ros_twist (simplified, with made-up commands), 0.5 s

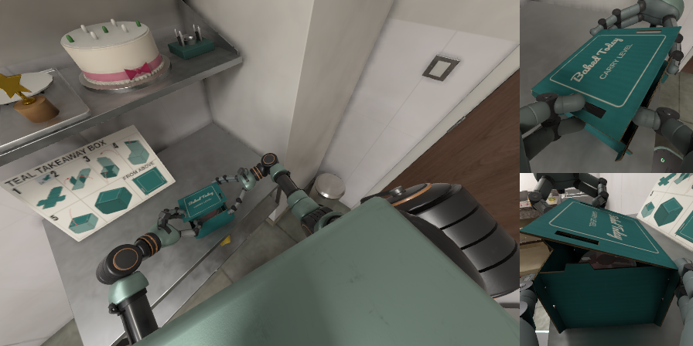R 481 -65 106, -4 97 -26, 100 4 0, 126, tips 0 -77 144, 12 76 145, -12 76 145. L 439 67 138, 48 -64 -60, -82 -57 -4, 42, tips 0 32 130, 12 -27 130, -12 -27 130. Base. Camera 116 -36 725, 51 -28 -81, -48 -88 0

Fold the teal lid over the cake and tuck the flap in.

right_twist: {linear: {x: 0.000, y: -0.001, z: 0.000}, angular: {x: 0.00, y: 0.00, z: 0.00}}
right_gripper: {position: 0.121}
right_thumb: {thumb_x: 0.000, thumb_y: 0.000, thumb_z: 0.000}
right_index: {index_x: 0.000, index_y: 0.000, index_z: 0.000}
right_middle: {middle_x: 0.000, middle_y: 0.000, middle_z: 0.000}
left_twist: {linear: {x: -0.013, y: -0.001, z: -0.026}, angular: {x: -0.03, y: 0.09, z: 0.01}}
left_gripper: {position: 0.051}
left_thumb: {thumb_x: 0.000, thumb_y: 0.006, thumb_z: 0.001}
left_index: {index_x: 0.000, index_y: -0.009, index_z: 0.003}
left_middle: {middle_x: 0.000, middle_y: -0.005, middle_z: 0.000}
cmd_vel: {linear: {x: 0.000, y: 0.000}, angular: {z: 0.000}}
